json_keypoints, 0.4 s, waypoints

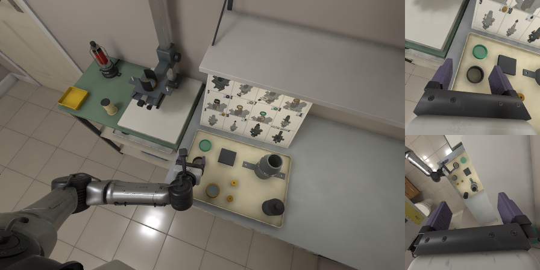R 554 18 711, 6 15 -99, 97 -23 2, 94. L 390 145 113, 80 19 -57, 23 -97 -1, 74. Base. Head 24 66. Camera 214 24 818, 37 17 -91, 41 -91 0
{"right": {"points": [546.9, -0.3, 829.0, 498.4, 31.1, 709.4, 609.3, 4.6, 711.8]}, "left": {"points": [294.0, 122.0, 181.8, 400.7, 99.4, 113.1, 378.8, 191.1, 113.6]}, "base": [0.0, 0.0, 0.000], "head": [0.420, 1.152]}

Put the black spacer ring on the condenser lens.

{"right": {"points": [547.0, 0.0, 829.1, 498.6, 31.6, 709.4, 609.5, 5.0, 711.9]}, "left": {"points": [295.4, 100.5, 148.4, 402.0, 78.7, 79.3, 379.3, 170.2, 79.7]}}
